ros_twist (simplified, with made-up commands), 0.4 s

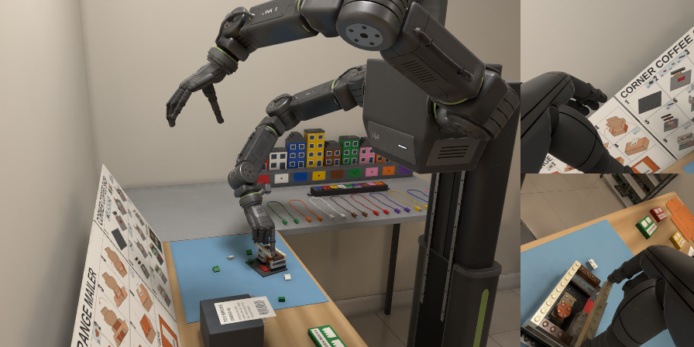R 368 -186 864, 0 0 -100, -27 96 0, 53, tips 13 -5 104, 13 82 106, 5 38 53, -9 35 47, -18 35 43. L 568 -22 1250, 0 0 -100, -100 0 0, 81, tips 13 10 103, 18 -89 104, 3 -90 105, -11 -90 102, -24 -88 86. Base. Camera 697 898 1412, -27 -92 -29, -96 27 1

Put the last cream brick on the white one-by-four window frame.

right_twist: {linear: {x: -0.003, y: 0.003, z: -0.012}, angular: {x: 0.01, y: -0.07, z: -0.02}}
right_gripper: {position: 0.037}
right_thumb: {thumb_x: 0.000, thumb_y: 0.000, thumb_z: 0.000}
right_index: {index_x: 0.000, index_y: 0.000, index_z: 0.000}
right_middle: {middle_x: 0.000, middle_y: 0.000, middle_z: 0.000}
right_ring: {ring_x: 0.000, ring_y: 0.000, ring_z: 0.000}
right_little: {little_x: -0.001, little_y: 0.002, little_z: 0.000}
left_twist: {linear: {x: 0.000, y: 0.000, z: 0.000}, angular: {x: 0.00, y: 0.00, z: 0.00}}
left_gripper: {position: 0.081}
left_thumb: {thumb_x: 0.000, thumb_y: 0.000, thumb_z: 0.000}
left_index: {index_x: 0.000, index_y: 0.000, index_z: 0.000}
left_middle: {middle_x: 0.000, middle_y: 0.000, middle_z: 0.000}
left_ring: {ring_x: 0.000, ring_y: 0.000, ring_z: 0.000}
left_little: {little_x: 0.000, little_y: 0.000, little_z: 0.000}
cmd_vel: {linear: {x: 0.000, y: 0.000}, angular: {z: 0.000}}
